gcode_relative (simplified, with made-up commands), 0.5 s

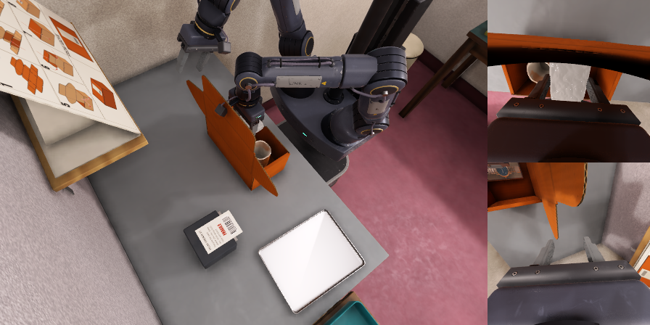R 542 -155 1089, 42 -13 -90, 91 1 42, 58. L 468 19 959, 0 1 -100, 0 -100 -1, 70. Base. Camera 779 392 1685, -29 -33 -90, -82 57 5

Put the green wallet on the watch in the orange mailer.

T1 G91 G1 X-0.1 Y-0.1 Z0.1
T2 G91 G1 X2.1 Y-25.0 Z-0.2 A-0.2 B0.1 C0.4 S60.4
